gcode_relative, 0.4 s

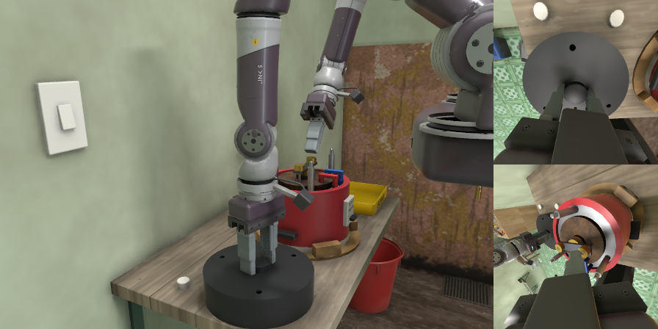R 382 -30 210, -1 60 -80, 0 -80 -60, 0. L 361 275 66, 1 0 -100, -24 -97 0, 43. Base. Camera 59 804 402, 50 -83 -25, -86 -51 -3

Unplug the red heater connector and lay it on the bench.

T1 G91 G1 X-0.6 Y1.3 Z-11.7 A1.5 B0.2 C0.0 S0.0
T2 G91 G1 X0.0 Y0.0 Z0.0 A0.0 B0.0 C0.0 S32.6
